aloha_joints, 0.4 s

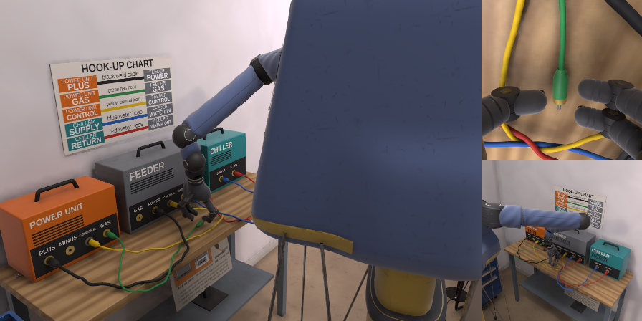R joints 78 54 -114 114 -70 -31 153, 592 -401 36, 9 -22 -97, 99 -3 11, 28, tips 0 -26 159, 15 25 160, -15 24 160. Torso joints 873. Base. Camera -77 784 719, 36 -88 -31, -93 -38 -1
[1.365, 0.944, -1.994, 1.984, -1.222, -0.546, 2.663, 0.18, 0.000, -0.026, 0.159, 0.015, 0.025, 0.160, -0.015, 0.024, 0.160, 0.873, 0.000, 0.000, 0.000]

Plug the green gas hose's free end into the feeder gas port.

[1.350, 0.942, -1.996, 1.973, -1.200, -0.567, 2.638, 0.18, 0.000, -0.026, 0.159, 0.015, 0.025, 0.160, -0.015, 0.024, 0.160, 0.873, 0.000, 0.000, 0.000]
